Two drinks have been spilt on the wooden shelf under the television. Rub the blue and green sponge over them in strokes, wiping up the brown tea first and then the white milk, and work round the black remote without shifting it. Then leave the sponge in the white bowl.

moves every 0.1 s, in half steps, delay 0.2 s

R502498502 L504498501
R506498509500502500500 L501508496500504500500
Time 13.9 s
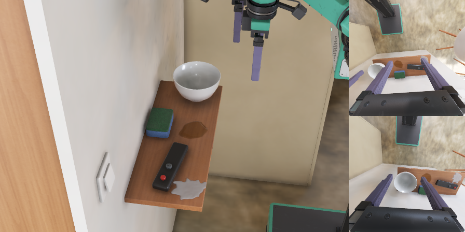C541 R542710574500600500483500401080e577662636 L547694511500600500483500401080e603650465

R512500520500506500500 L499524484500510500500
R519500537500510500500 L498544466500518500500
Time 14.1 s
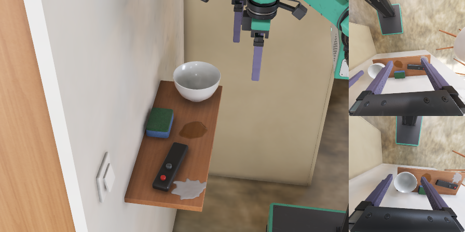C541 R542710575500600500483500402080e578662637 L547695510500600500482500402080e603651464

R524498555500514500500 L495564450500528500500
R527498558500516500500 L495572448498530500500e499584464
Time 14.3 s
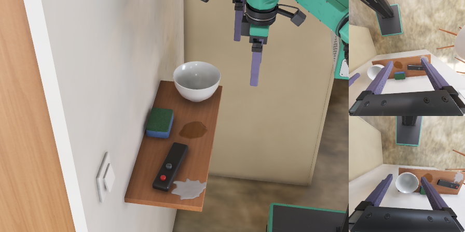C541 R544710577500600500480500402080e578662638 L546698508500600500478500402080e603653463

R527498556500516500500 L496566454498528502500e505578473
R526498554500514500500 L497558460498526502500e518536487
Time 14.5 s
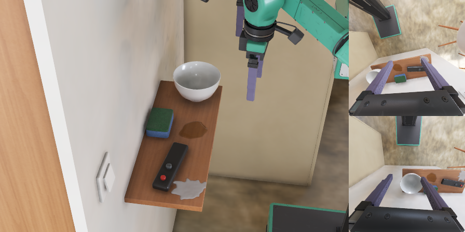C541 R546710583500600500475500403080e581662644 L545705502501600501468501405080e602662458

R527498556500514500500 L497560460498528500500e532494496
R529498560502516498500 L494570456496530501500e531478502
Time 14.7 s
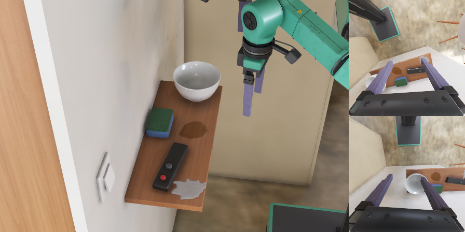C541 R549710590499600500468499405080e586663651 L544714497500600501456501410080e604671455

R526498554502514498500 L485572464498534500500
R519500539500512498500 L476566480498538502500
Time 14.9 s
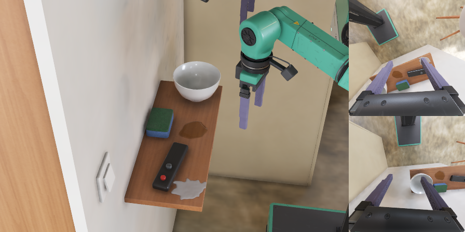C541 R552710596499600500463500407080e590664656 L543721492500600501446501416080e607669455

R510500523 L467558500498538502500
R504500509502502500500 L461548519498536502500
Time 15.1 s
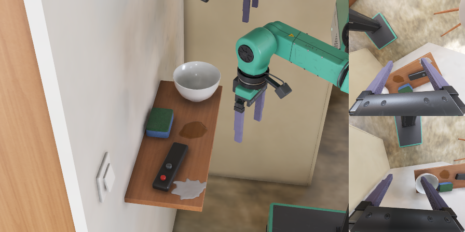C541 R554710600500600500459500409080e592665658 L541727490501600501438501422080e607669455

L455538541500536502500
R502498500 L450528558500536502500e408644529
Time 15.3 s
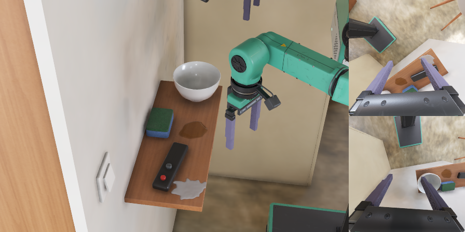C541 R555710602500600499458499409080e594666660 L538733491501600500427501431080e604673454

L444522573498534502500e405620550
L441516588498536502500e402572565
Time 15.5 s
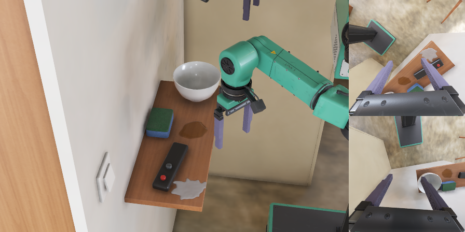C541 R554710602500600500458500409080e594666660 L532737496501600501419501441080e596685455

L442516596498538502500e409534568
L440514596498538502500e419508566
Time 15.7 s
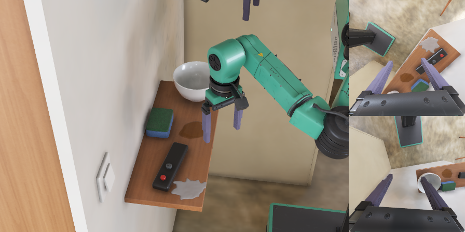C541 R554710601500600501458500409080e594665660 L526739504501600501412501452080e586698460

L440514592500536502500e425492567
L439514588500536502500e431482570
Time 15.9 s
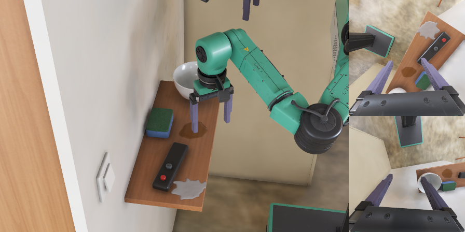C541 R554710602500600500458500409080e594665660 L520741514501600500406501466080e577703467

L440516582501536504500e442486572
L442520574501534504500
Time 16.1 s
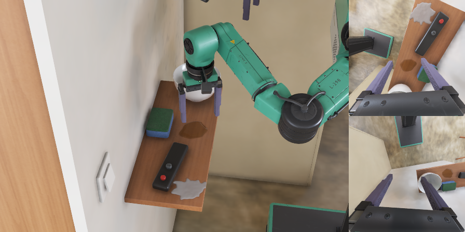C541 R554710602500600500458500409080e594665660 L513743524502600500402502479080e568702474

L448528560501530504500
L451538544501528504500
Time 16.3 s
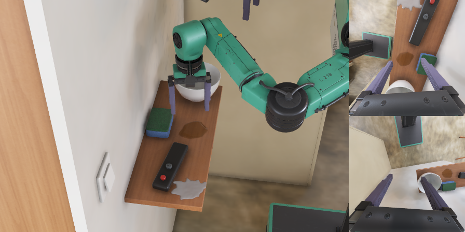C541 R554710602500600500458500409080e594665660 L506745533501600500400501492080e562701482

L458542526503526504500
L466536514502522502500
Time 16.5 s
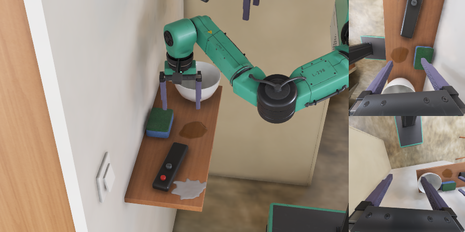C541 R554710602500600500458500409080e594665660 L500750540501600499400501506080e557701493

L477524506500514502500
L490510502501506504500
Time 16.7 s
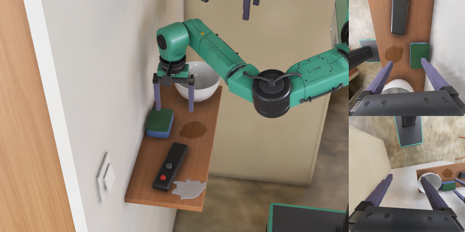C541 R554710602500600500458500409080e594665660 L496754542501600500401501514080e555702498

hold
L502498498
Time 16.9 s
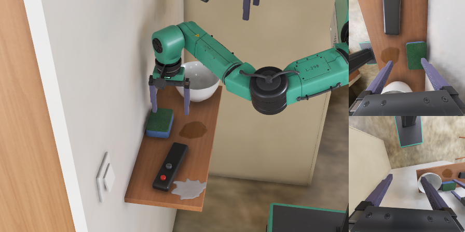C541 R554710602500600500458500409080e594665660 L494756543501600500402501517080e555702499

hold
hold
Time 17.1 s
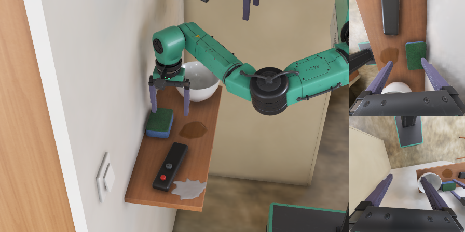C541 R554710602500600500458500409080e594665660 L494756542500600500401500517080e555702499

hold
hold
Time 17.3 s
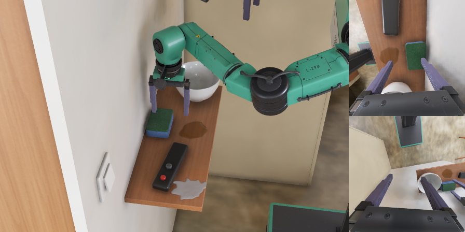C541 R554710602500600500458500409080e594665660 L494755542500600500401500517080e555702499

R504498499 L504498499
hold
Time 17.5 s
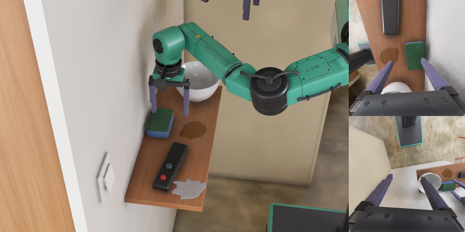C541 R554710602500600500458500409080e594665660 L494756542500600500401500517080e555702499

hold
hold
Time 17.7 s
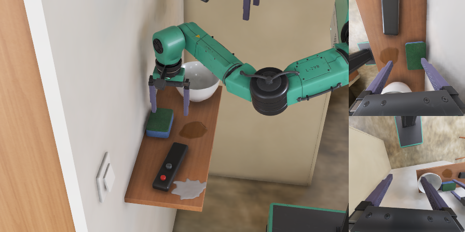C541 R554710602500600500458500409080e594665660 L494756542500600500401500517080e555702499

hold
L504514501
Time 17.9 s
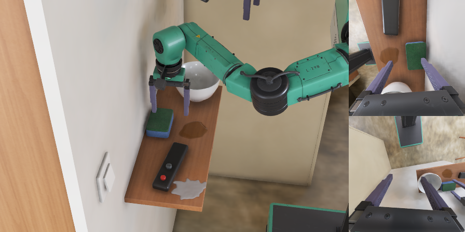C541 R555710602500600500458500409080e594665660 L494755542500600500401500517080e555702498

L505532503
L504542501
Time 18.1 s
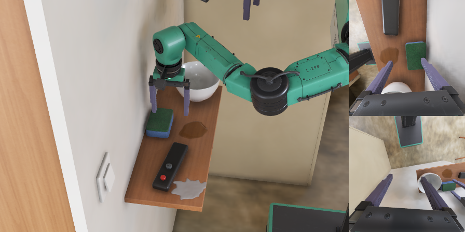C541 R554710602500600500458500409080e594665660 L494757542500600500401500517080e555703499

L506538499
L516522497
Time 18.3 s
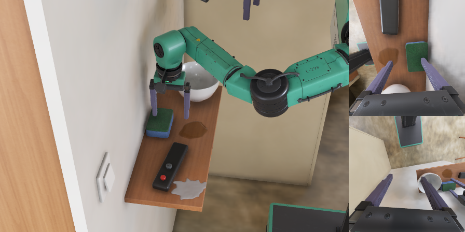C541 R555710602500600500458500409080e594665660 L495760543500600500401500517080e555704499

L528508495
L535504493
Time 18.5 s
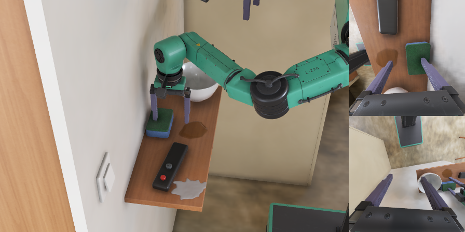C541 R554710602500600500458500409080e594665660 L495764543500600500401500517080e556705499

L537500491
R502498500 L523484494
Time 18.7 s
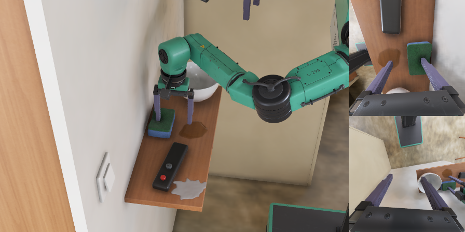C541 R555710602500600500458500409080e594665660 L497764542499600500401499517080e557706496

L504470499
L474472505
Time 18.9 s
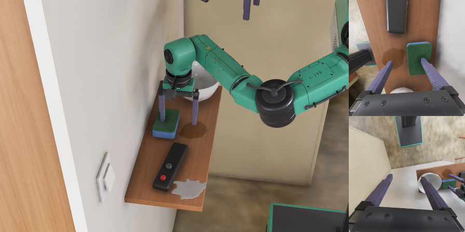C541 R555710602500600500458500409080e594665660 L501763542498600500401498517080e558707493

L455484508
L463502509
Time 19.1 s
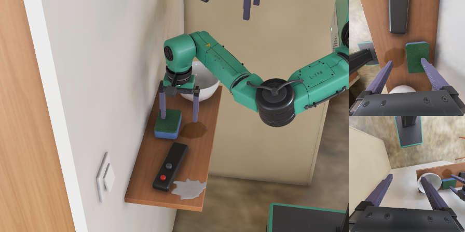C541 R555710602500600500458500409080e594665660 L498760542499600500401499517080e557705495

L480514504
L494526499
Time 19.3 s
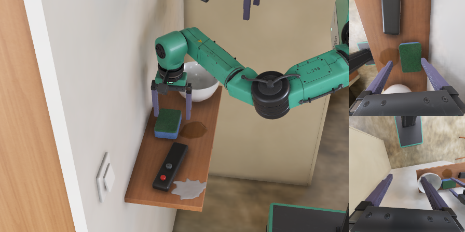C541 R554710602500600500458500409080e594665660 L494759543500600500401500517080e556704498

L500532498
L502530500
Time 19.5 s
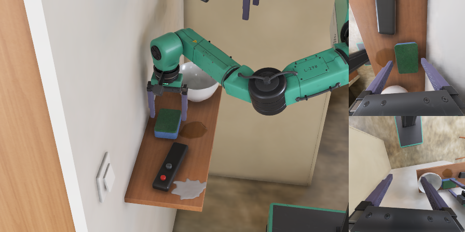C541 R554710602500600500458500409080e594665660 L493763543500600500401500517080e555705501

L504520499
L502510500
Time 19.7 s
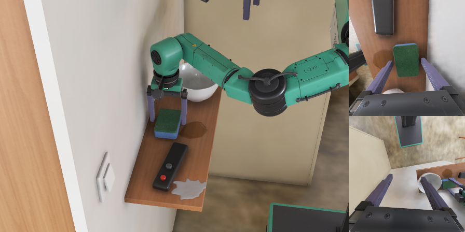C541 R555710602500600500458500409080e594665660 L493765543500600500401500517080e555705502

hold
hold
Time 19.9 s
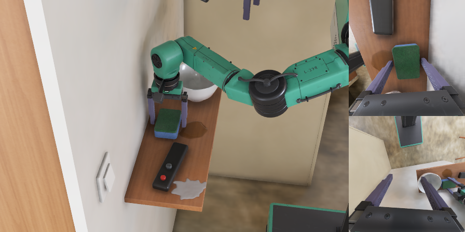C541 R554710602500600500458500409080e594665660 L492768543500600500401500517080e556707502

hold
L504498499
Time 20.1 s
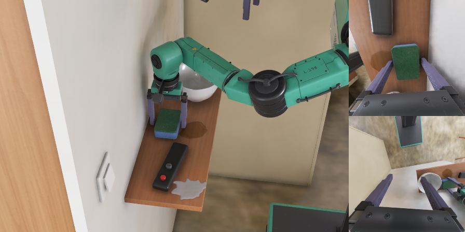C541 R554710602500600500458500409080e594665660 L492768543500600500401500517080e556707502

hold
L504498499
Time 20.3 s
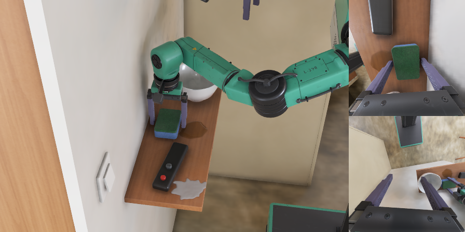C541 R554710602500600500458500409080e594665660 L493768543500600500401500517080e556707502

hold
L504498499
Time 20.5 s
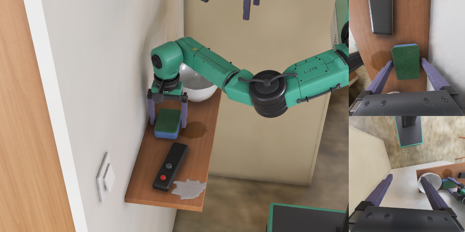C541 R554710602500600500458500409080e594665660 L493768543500600500401500517080e556707502

hold
hold
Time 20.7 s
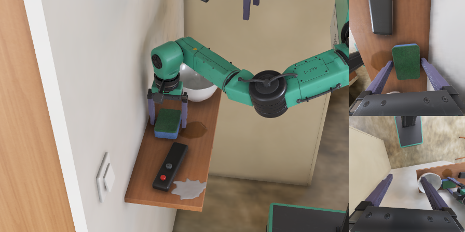C541 R554710602500600500458500409080e594665660 L493768543500600500401500517080e556707502

L502498500500500500467
hold
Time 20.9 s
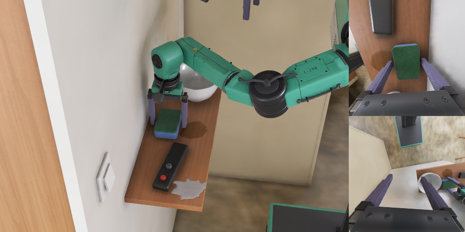C541 R554710602500600500458500409080e594665660 L493768543500600500401500517080e556707502

hold
hold
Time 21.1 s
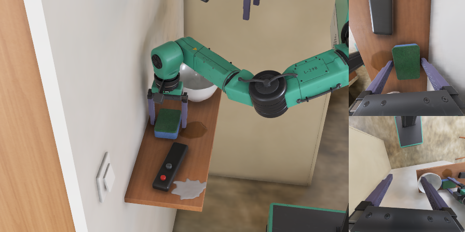C541 R554710602500600500458500409080e594665660 L493768543500600500401500517071e556707502

L504498499500500500497
hold
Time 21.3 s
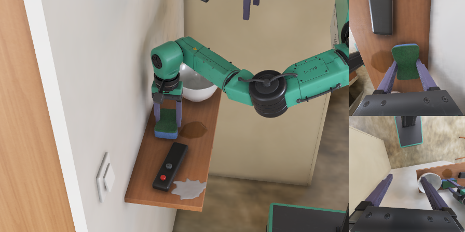C541 R554710602500600500458500409080e594665660 L493768543500600500401500517049e556707502

L504500499
L508502501
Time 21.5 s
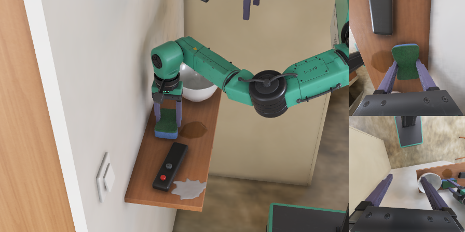C541 R554710602500600500458500409080e594665660 L493768543500600500401500517047e556707502

L513506502
L522504498e503500485
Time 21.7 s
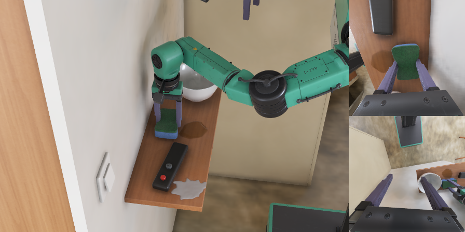C541 R554710602500600500458500409080e594665660 L493768543500600500401500517047e556707502

L530502495
L539502493
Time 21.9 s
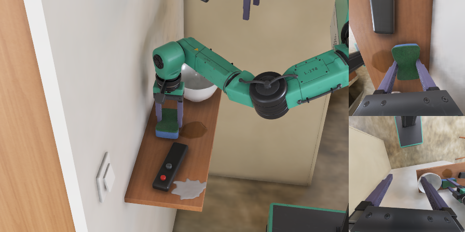C541 R554710602500600500458500409080e594665660 L495768543499600500401499517047e556707500

L545502492
L551502491
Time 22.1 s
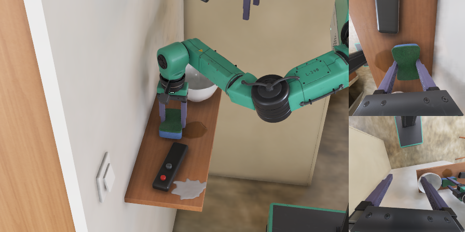C541 R554710602500600500458500409080e594665660 L497768543499600500401499517047e557707498

L555502490
L557502490
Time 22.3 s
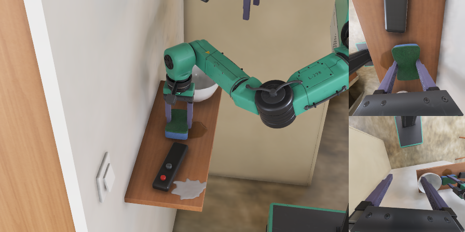C541 R554710602500600500458500409080e594665660 L502768542499600500401499517047e559708494

L555502490
L553502490
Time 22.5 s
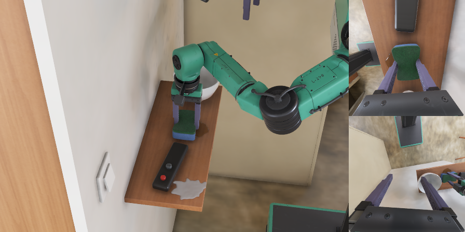C541 R554710602500600500458500409080e594665660 L507768541499600500401499517047e561709489

L549502491
L541502492
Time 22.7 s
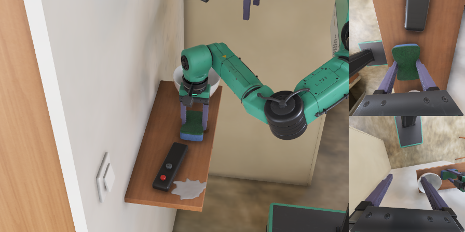C541 R554710602500600500458500409080e594665660 L514768540499600500401499517047e564709484

L535502493
L526502495
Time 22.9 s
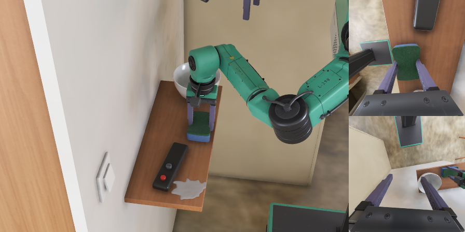C541 R554710602500600500458500409080e594665660 L518768539499600500401499517047e566710481

L516502497
L500502500
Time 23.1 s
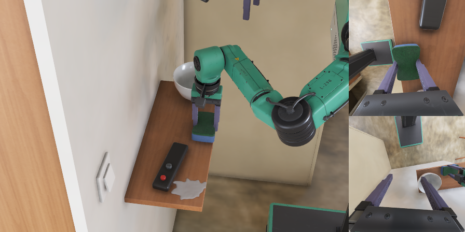C541 R554710602500600500458500409080e594665660 L520768539499600500401499517047e567710480

L484502503
L462500505
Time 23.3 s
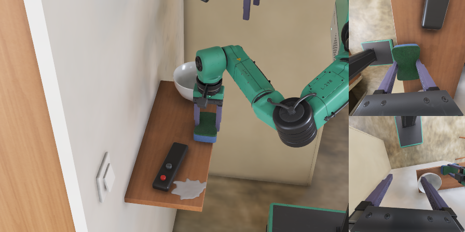C541 R554710602500600500458500409080e594665660 L521768539499600500401499517047e567710480

L443500509
L433502512
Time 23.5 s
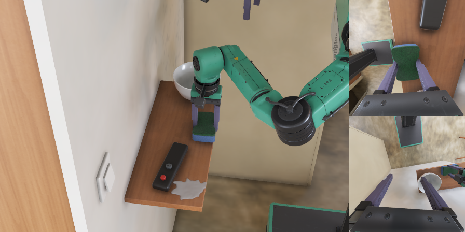C541 R555710602500600500458500409080e594665660 L518768539500600500401500517047e566710481

L435500512
L450500507
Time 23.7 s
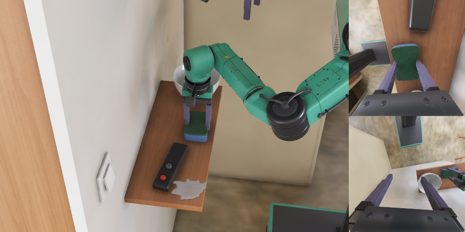C541 R555710602500600500458500409080e594665660 L512768540501600500401501517047e564710485

L468500504
L494500501
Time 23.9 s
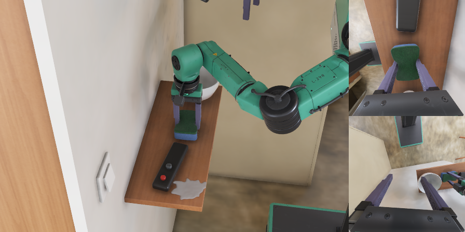C541 R554710602500600500458500409080e594665660 L504768542501600500401501517047e560709492

L520500496
L543500490e516500465
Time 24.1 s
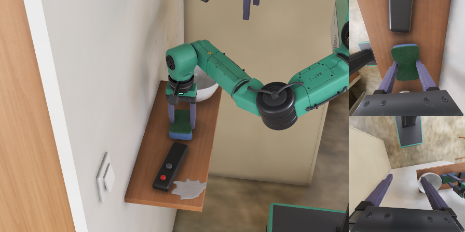C541 R554710602500600500458500409080e594665660 L502768542501600500401501517047e559709493

L561500489
L571500487
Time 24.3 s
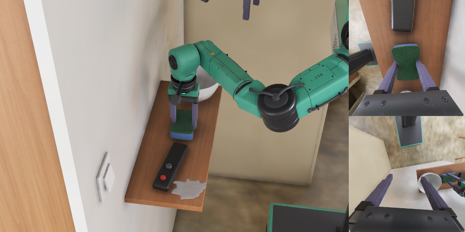C541 R554710602500600500458500409080e594665660 L506768541500600500401500517047e561709489

L571502487
L555502490
